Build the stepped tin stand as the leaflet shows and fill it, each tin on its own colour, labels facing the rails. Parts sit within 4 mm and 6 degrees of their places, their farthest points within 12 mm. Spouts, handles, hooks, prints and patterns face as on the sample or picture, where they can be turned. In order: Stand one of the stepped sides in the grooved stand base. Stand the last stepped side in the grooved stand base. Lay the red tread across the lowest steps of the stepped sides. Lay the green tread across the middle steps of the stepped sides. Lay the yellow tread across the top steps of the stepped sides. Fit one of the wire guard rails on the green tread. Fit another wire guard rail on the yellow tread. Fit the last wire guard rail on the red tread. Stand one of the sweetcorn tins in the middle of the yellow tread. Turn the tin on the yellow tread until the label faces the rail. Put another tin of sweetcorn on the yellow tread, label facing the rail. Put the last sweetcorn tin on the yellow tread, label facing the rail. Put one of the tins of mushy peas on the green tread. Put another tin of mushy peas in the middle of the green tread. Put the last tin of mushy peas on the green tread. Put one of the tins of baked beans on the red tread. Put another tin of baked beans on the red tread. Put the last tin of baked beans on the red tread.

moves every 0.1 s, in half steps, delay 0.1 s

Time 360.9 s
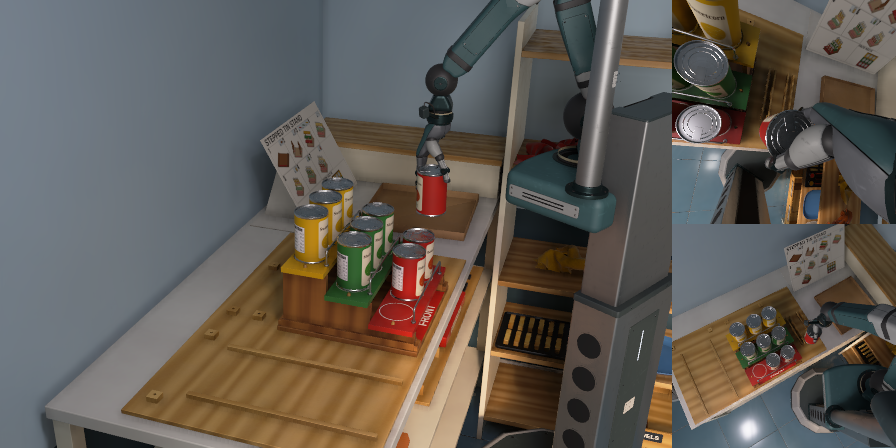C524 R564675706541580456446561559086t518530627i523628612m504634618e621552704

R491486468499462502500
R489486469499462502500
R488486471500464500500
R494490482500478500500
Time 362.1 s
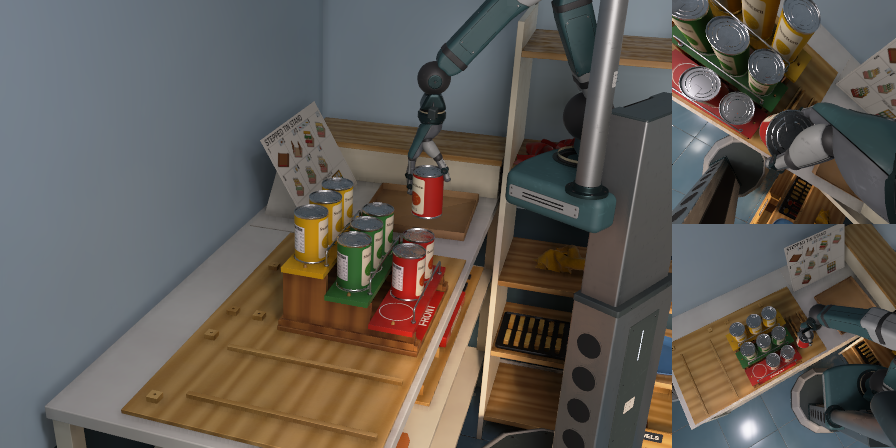C524 R561671697556580477427561531086t518530627i523628612m504634618e619552701

R488486467499460502500
R487486469499460502500
R487486469499462502500
R487486469500462500500
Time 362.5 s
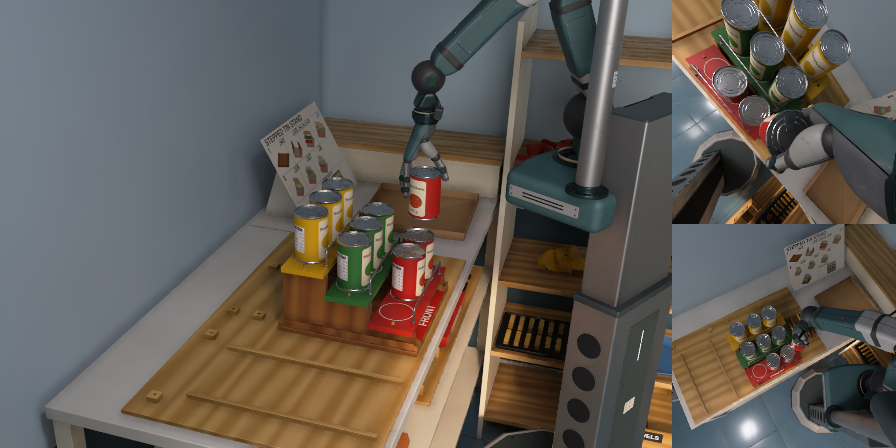C524 R558669690560580494421560509086t518530627i523628612m504634618e618553699

R485486468500462500500
R485486468499460502500
R485486468499462502500
R487486469500462500500
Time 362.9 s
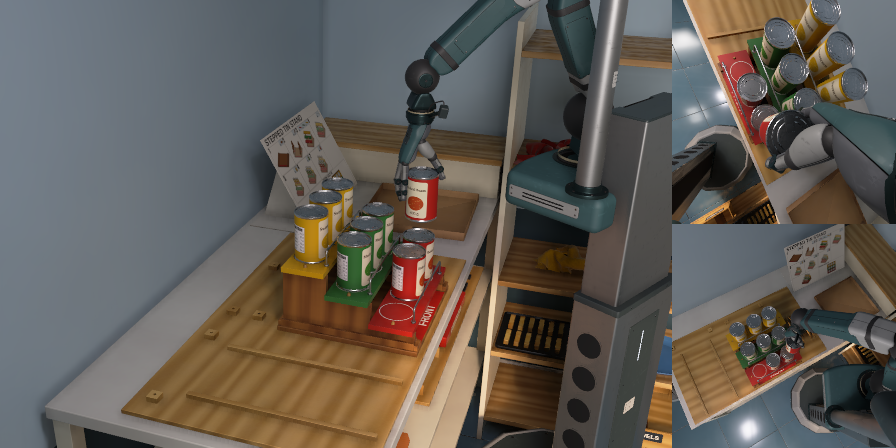C524 R555666684559580511421560485086t518530627i523628612m504634618e616553696

R485486468500462500500
R483486467499462502500
R483486467499460502500
R483486467499460502500
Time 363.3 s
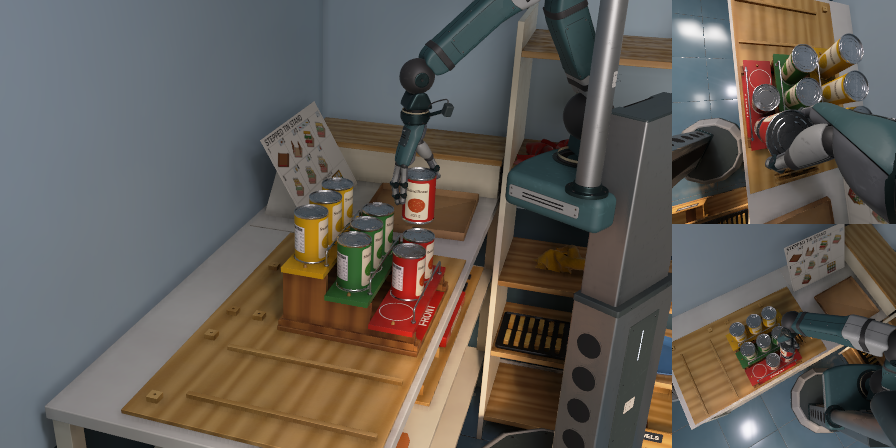C524 R552664678554580527429560464086t518530627i523628612m504634618e613555693

R484486465500462500500
R484486465500462500500
R483486467499462502500
R484486465499462502500
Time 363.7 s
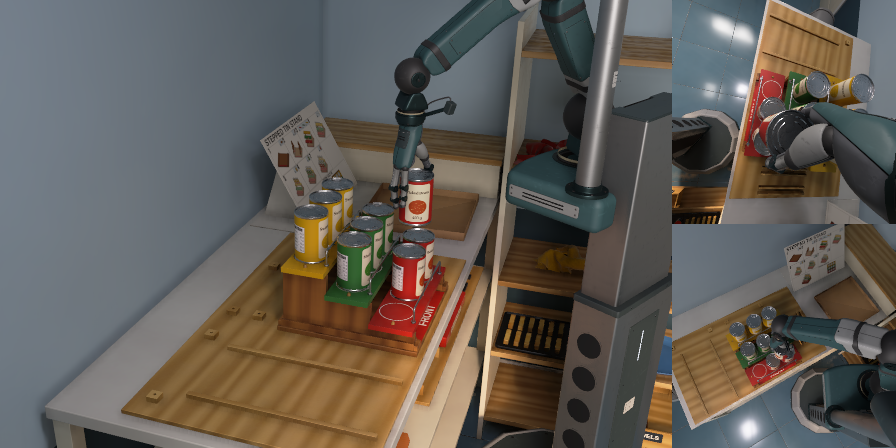C524 R547661671544580541442560445086t518530627i523628612m504634618e611556690

R484486465500462500500
R482486464500460500500
R482486464500460500500
R483486463499462502500
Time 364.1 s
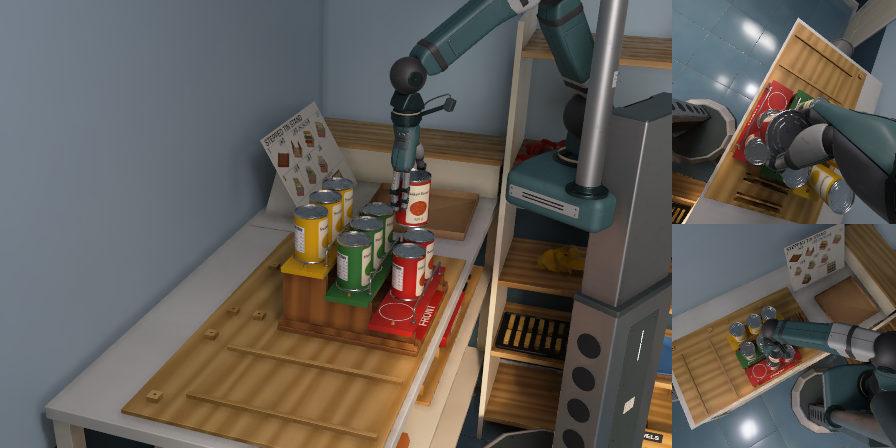C524 R543659664530580552460560431086t518530627i523628612m504634618e608558686

R483486463499462502500
R483486463499462502500
R483488463500462500500
R483488463500462500500
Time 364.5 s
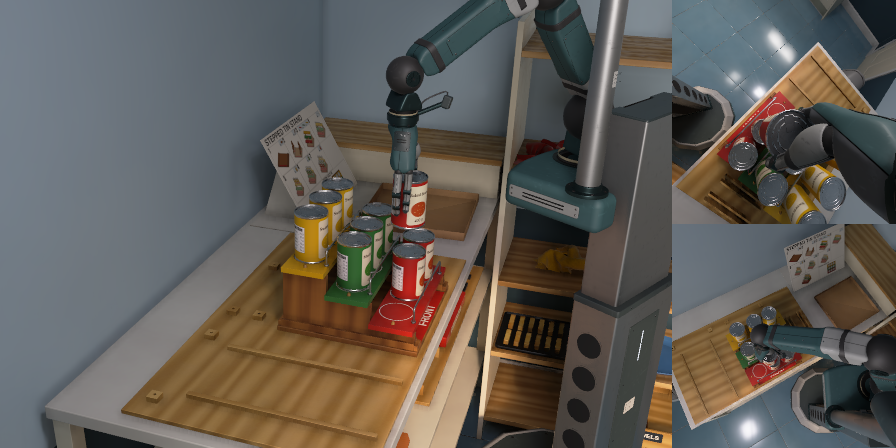C524 R539657657514580558481560422086t518530627i523628612m504634618e606560682

R483492463500462500500
R485498463500464500500
R484504465500464500500
R484512465499466502500
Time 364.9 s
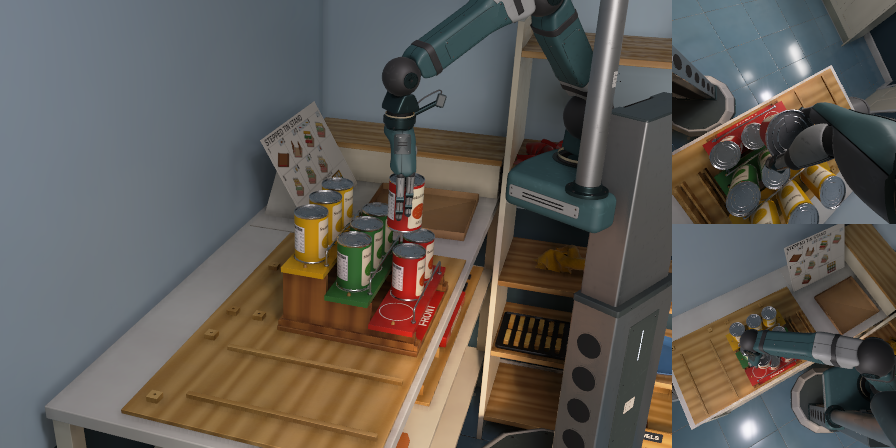C524 R535656649498580560503560420086t518530627i523628612m504634618e603563678

R486524466499468502500
R489542469500470500500
R490560472500472500500
R492572482499482502500
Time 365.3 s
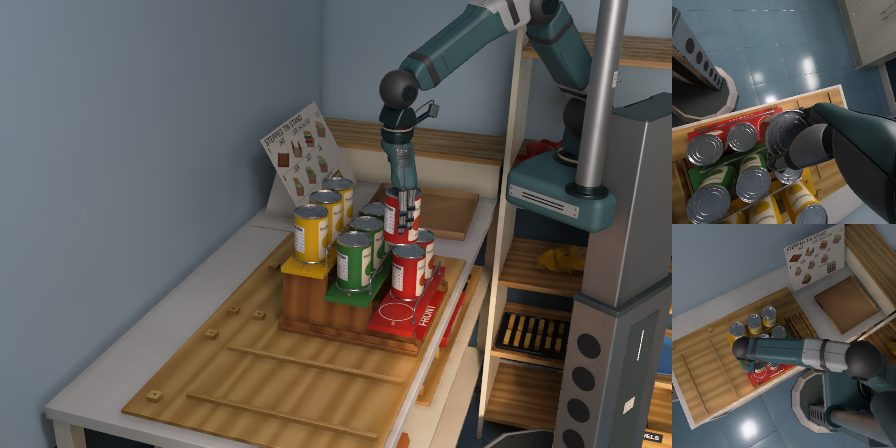C524 R531663642484580558521560423086t518530627i523628612m504634618e598568673

R498576490499490502500
R502576496
R501576498
R500570500
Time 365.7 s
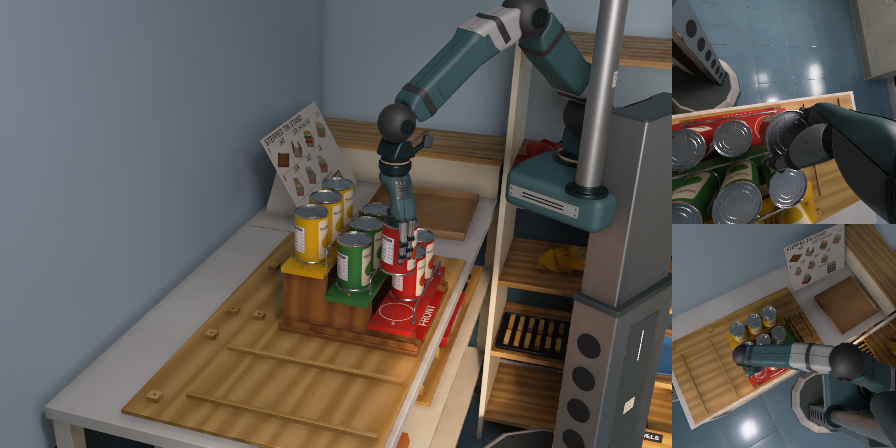C524 R530680640480580557526560425086t518530627i523628612m504634618e593574669

R502558501
R502532501
hold
hold
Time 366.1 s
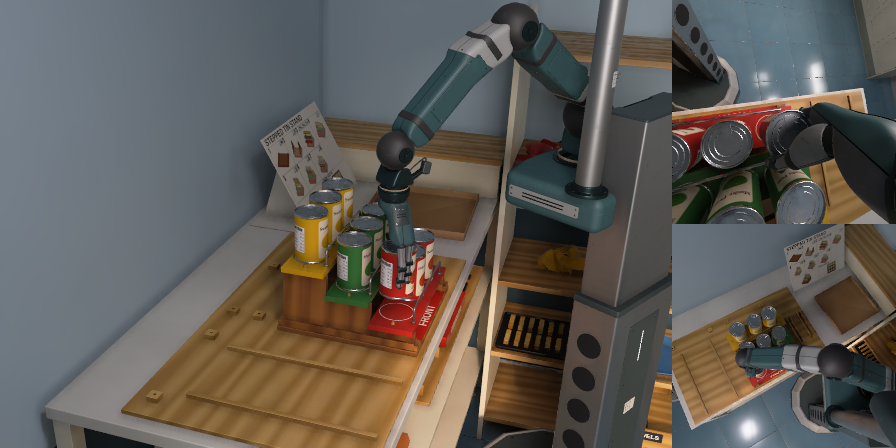C524 R530690640480580557526560424086t518530627i523628612m504634618e590578667

hold
R504512502
R507526505501500498500
R505538504
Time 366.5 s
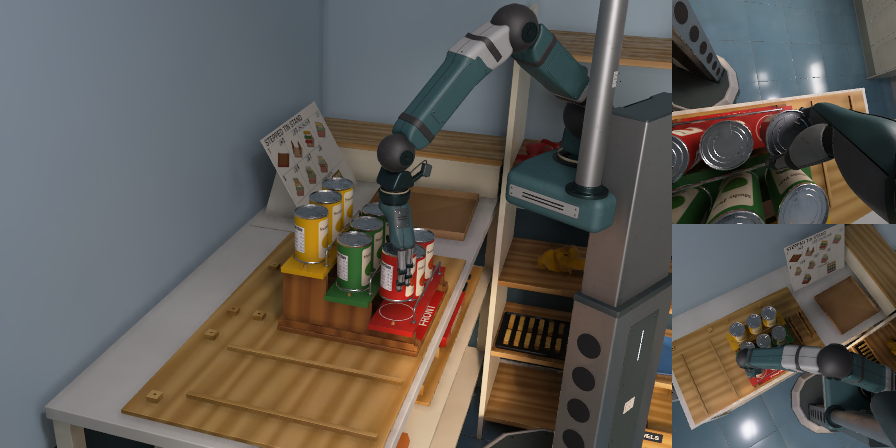C524 R530693640480580557526560425086t518530627i523628612m504634618e589579667

R502540501
R502534501
R500526500
R502518501
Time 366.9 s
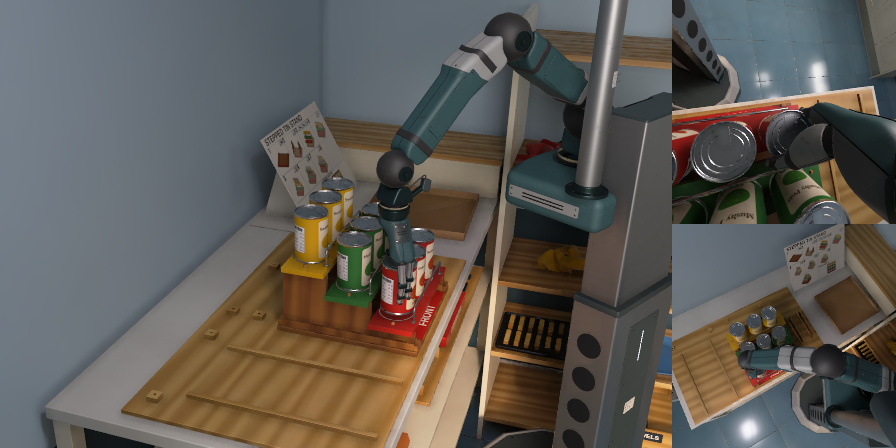C524 R530701641481580557526560425086t518530627i523628612m504634618e586583665

R502512501
hold
R501500498
hold
hold
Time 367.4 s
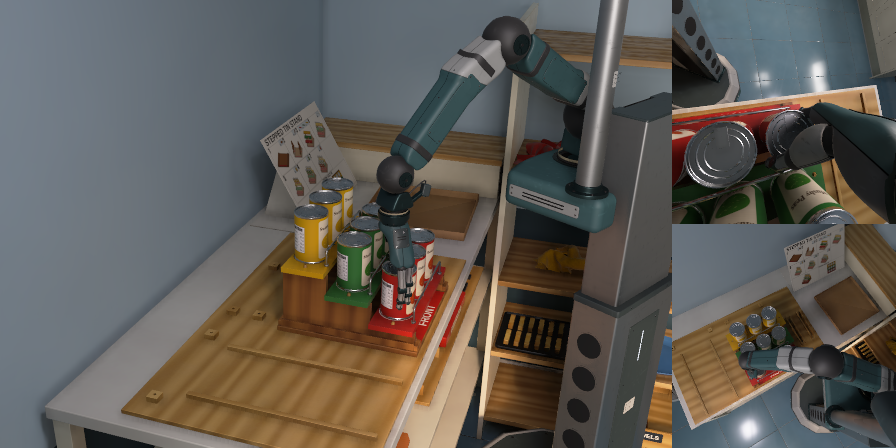C524 R530702640481580557526560425086t518530627i523628612m504634618e586584665

Rt506503500i500502498m500510493
Rt510475500i502506495m500511492
Rt509470499i503506496
Rt507468495i504505495m500504497
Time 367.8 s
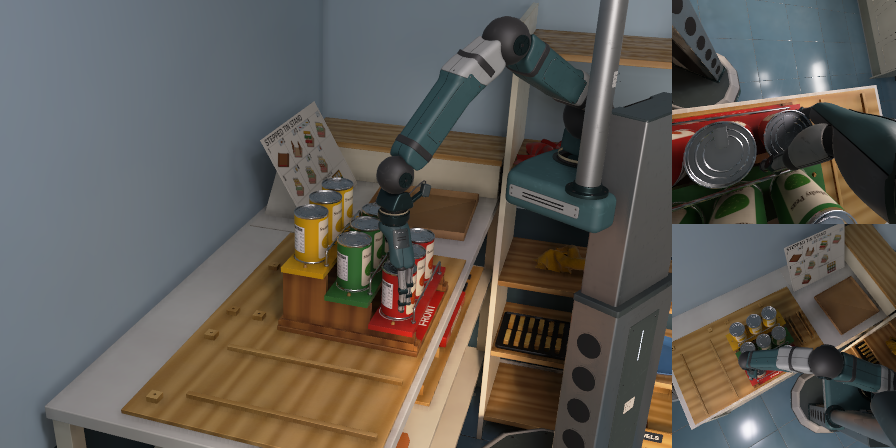C524 R531703640481580557526560425096t526510628i525631610m504644610e586584665

R501502503t499485497i502505495
Rt495492499i500508492
Rt493496499i499508492
Rt495495499
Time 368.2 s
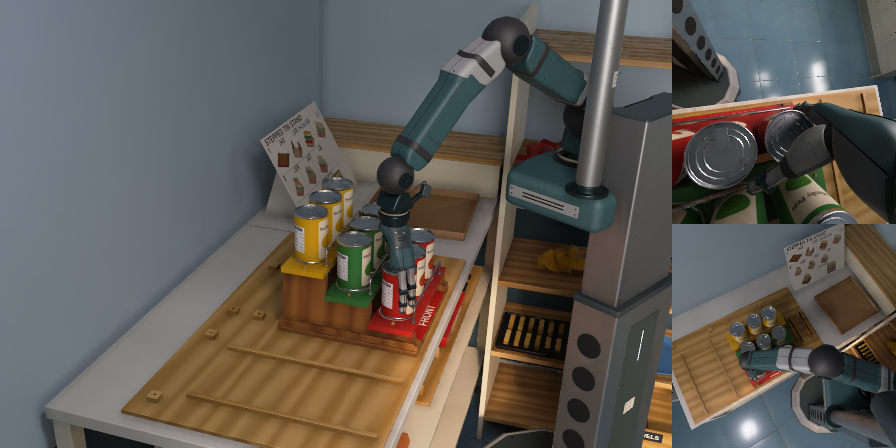C524 R531703641481580557526560425096t523493625i526640601m504646609e586584665

Rt498495499i500502498
Rt499496499
hold
hold
R501470498
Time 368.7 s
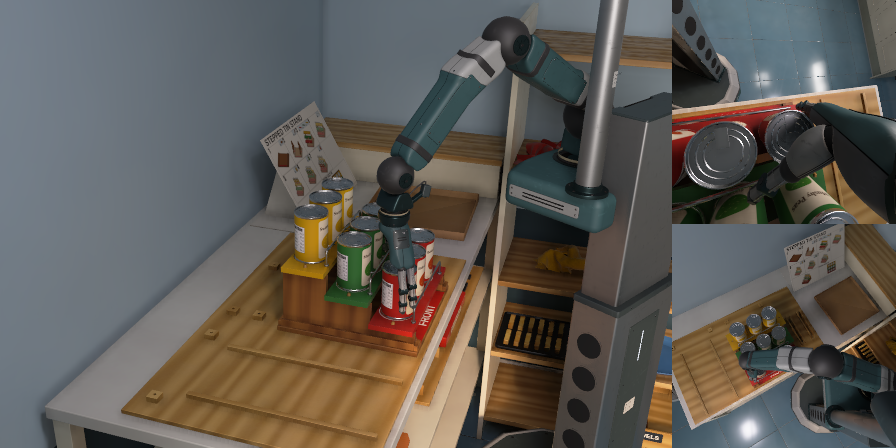C524 R531703641481580557526560425096t521488623i526642599m504646609e586584665

R501440498t500499500
R501418498
R502412501
R503406503
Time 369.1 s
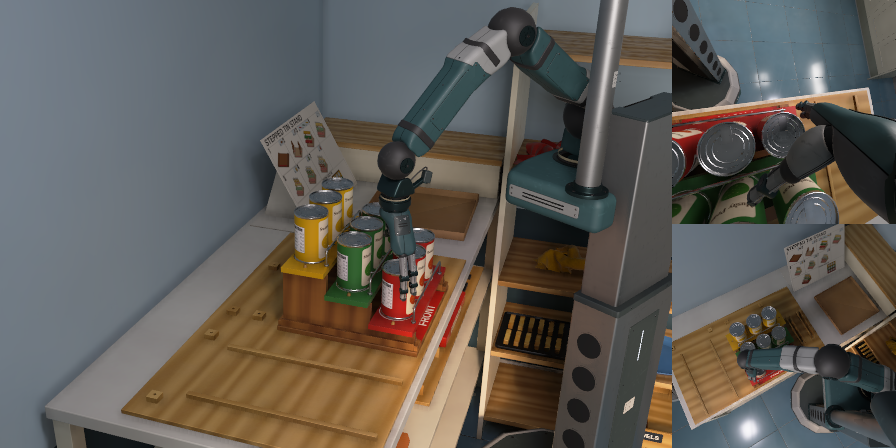C524 R531690640480580557526560425096t521487623i526642599m504646609e591576668

R510408508
R529416525500500500500
R550428542
R567442558
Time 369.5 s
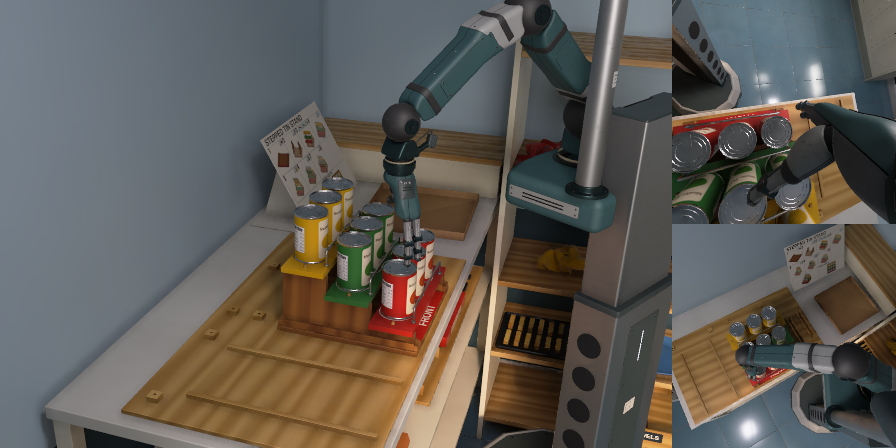C524 R535672644480580557526560425096t521487623i526642599m504646609e601565675

R575452564
R580458568
R583460571
R583462571
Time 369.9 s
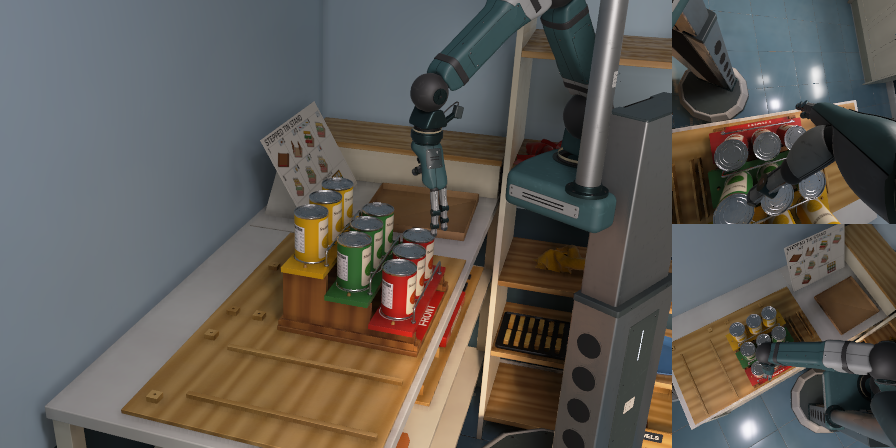C524 R551662657480580557526560425096t521487623i526642599m504646609e618554686

R580464568
R567470558
R551476545
R529486525
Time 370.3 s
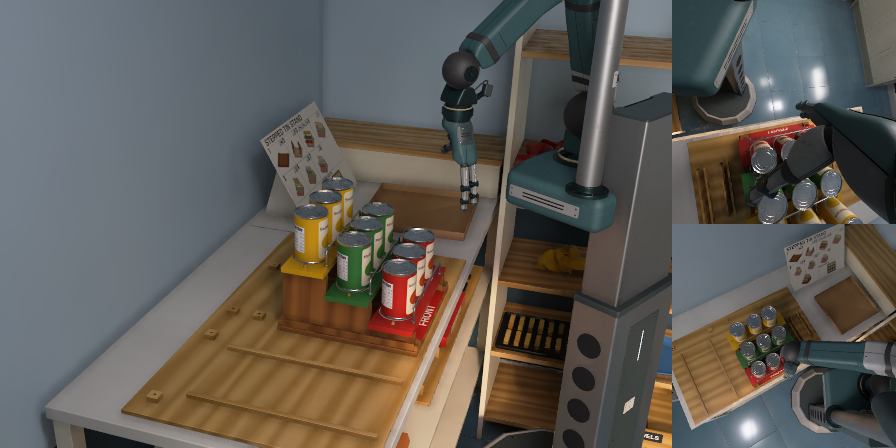C524 R566655670480580557526560425096t521487623i526642599m504646609e635549695

hold
hold
hold
hold
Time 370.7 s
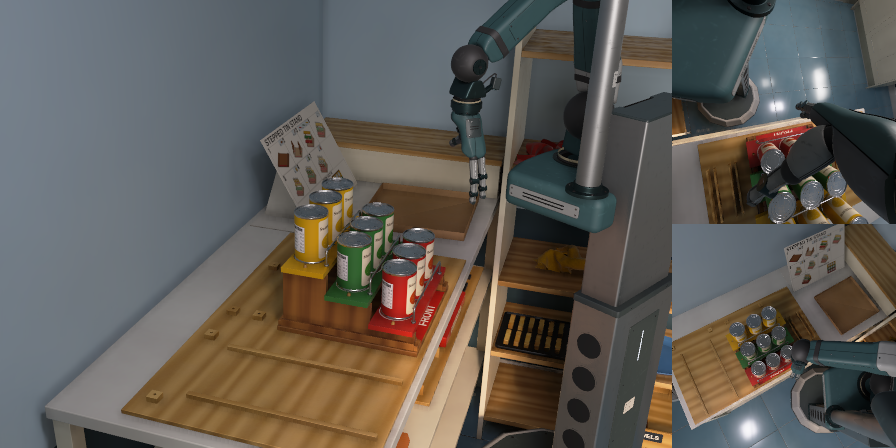C524 R568653672480580557527560425096t521487623i526642599m504646609e636549696

hold
hold
hold
hold
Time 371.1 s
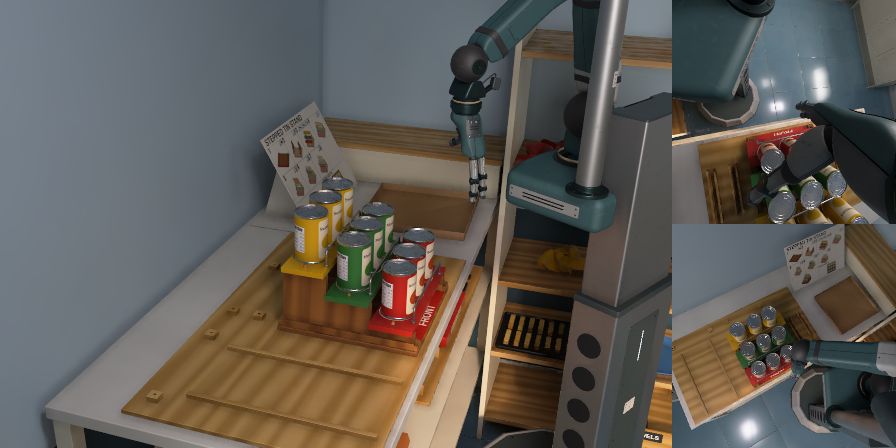C524 R568653672480580557526560425096t521487623i526642599m504646609e636549696

hold
hold
hold
hold
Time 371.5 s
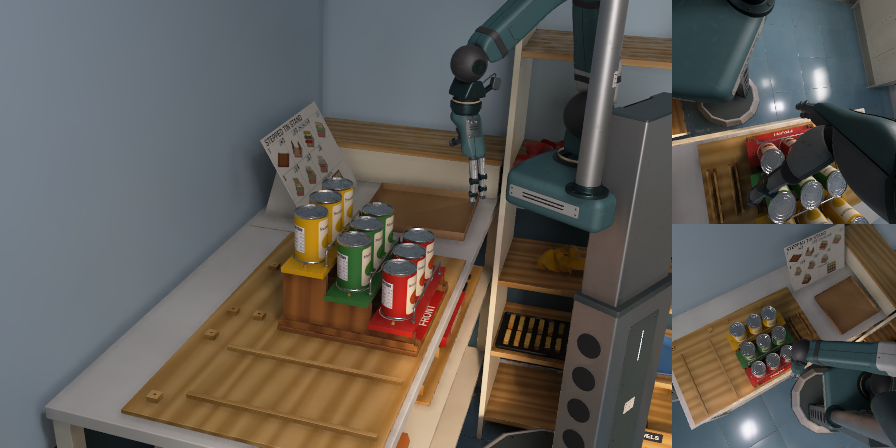C524 R568653672480580557526560425096t521487623i526642599m504646609e636549696

hold
hold
hold
hold
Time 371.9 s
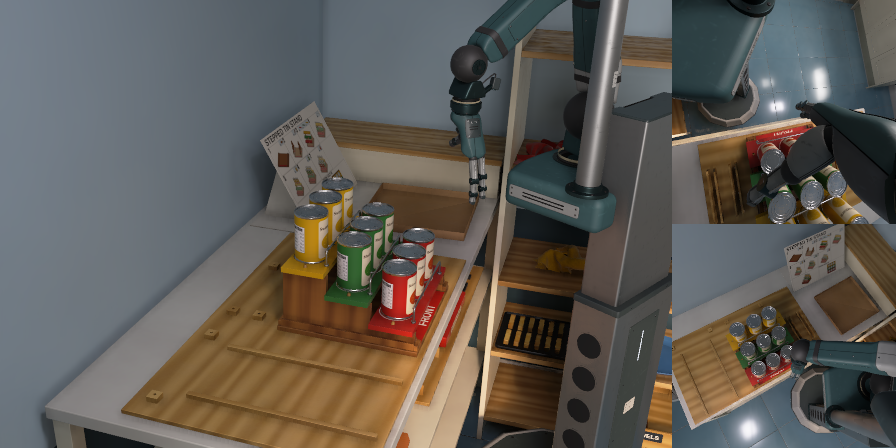C524 R568653672480580557526560425096t521487623i526642599m504646609e636549696

done
